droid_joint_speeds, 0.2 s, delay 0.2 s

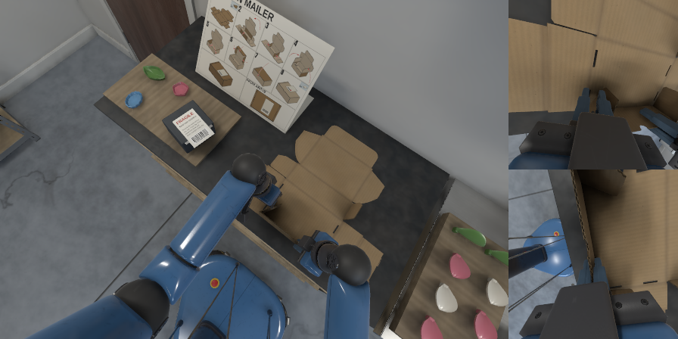R joints -28 3 89 12 -85 -62, 413 15 38, 1 24 -97, 100 0 1, 7. L joints 3 1 91 18 -87 -3, 463 167 37, 10 -30 -95, -1 -95 30, 17. Torso joints 845. Base. Camera 308 146 726, 28 16 -95, 61 -79 5

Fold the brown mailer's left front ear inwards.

[0.00, 0.01, -0.02, 0.00, 0.00, 0.00, 0.99, -0.26, -0.08, 0.13, -0.08, -0.17, 0.28, 0.82, 0.000, 0.000, 0.000, 0.00]
